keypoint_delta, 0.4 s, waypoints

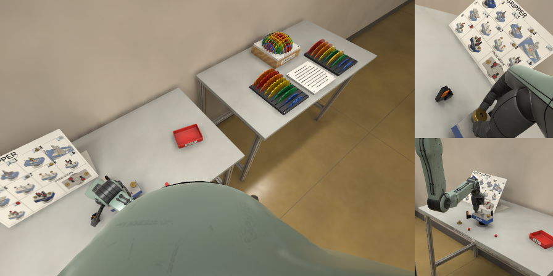R -442 880 231, 0 100 0, -90 0 44, 9, tips 19 36 148, 21 77 150, 8 53 83, -13 49 74. Base. Camera 988, 0 85 53, 100 0 0

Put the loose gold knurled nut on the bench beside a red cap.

R500492500491501504508501496t502505499i501495499m500500495r500501496 B500500500
